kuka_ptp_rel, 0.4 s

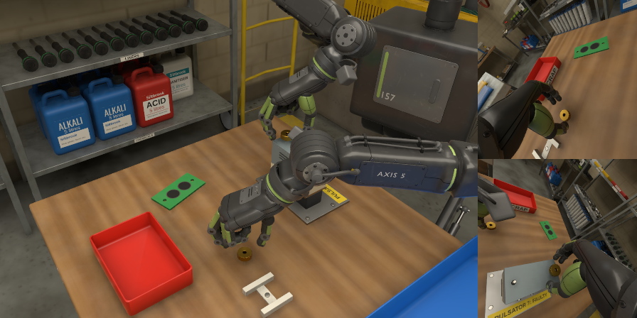R joints 133 24 -110 119 -79 100 -41, 389 -128 935, 0 1 -100, 57 -82 -1, 46, tips 15 16 124, 24 77 125, 6 78 126, -10 40 66, -22 39 60. L joints 92 8 -87 59 92 -58 -3, 604 -62 845, -1 1 -100, -59 81 1, 46, tips 15 -16 124, 24 -77 125, 6 -77 126, -10 -40 66, -21 -39 60. Torso joints 248. Base. Camera 1013 279 1416, -61 -52 -60, -65 76 0

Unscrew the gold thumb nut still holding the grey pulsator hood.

R: PTP_REL {A1 -0.06, A2 0.01, A3 -0.01, A4 -0.01, A5 -0.06, A6 -0.01, A7 0.00}
R: GRIP(35.0)
R: SET_thumb({thumb_x 0.2, thumb_y 6.4, thumb_z 0.2})
R: SET_index({index_x 0.1, index_y -6.6, index_z 0.0})
R: SET_middle({middle_x 1.0, middle_y -7.8, middle_z 0.0})
L: GRIP(46.3)
